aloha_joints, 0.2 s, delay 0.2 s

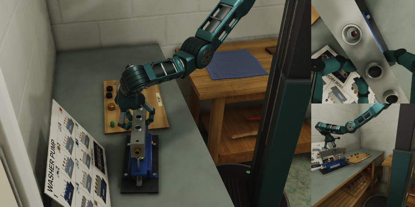R joints -47 49 51 -43 -110 -90, 484 319 191, -5 -9 -100, -55 83 -4, 39, tips 0 -19 138, 40 23 148, -16 10 134. Torso joints 770. Base. Camera 333 1253 934, 6 -82 -57, -100 -7 -2
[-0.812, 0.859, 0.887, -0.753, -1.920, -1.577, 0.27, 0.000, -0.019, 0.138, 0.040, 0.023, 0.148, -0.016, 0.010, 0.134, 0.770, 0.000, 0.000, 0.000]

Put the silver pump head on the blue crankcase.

[-0.812, 0.856, 0.878, -0.745, -1.914, -1.571, 0.17, 0.000, -0.012, 0.133, -0.002, -0.001, 0.123, -0.001, 0.001, 0.120, 0.771, 0.000, 0.000, 0.000]
